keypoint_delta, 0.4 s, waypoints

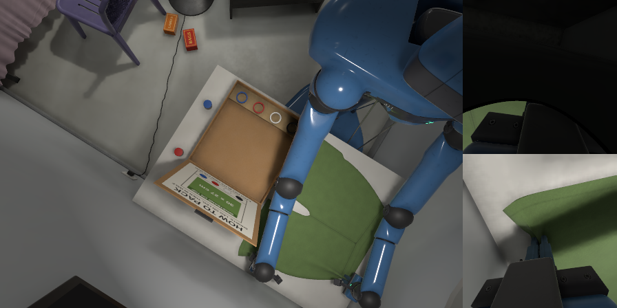R 118 1430 -360, 1 100 0, 53 0 85, 7. L 489 1429 -459, 0 100 0, -52 -1 -85, 7. Base. Camera 1445, 0 100 5, 100 0 0

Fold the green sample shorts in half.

R501501501501501503496501496 L500503499499501498504501505 B500500500
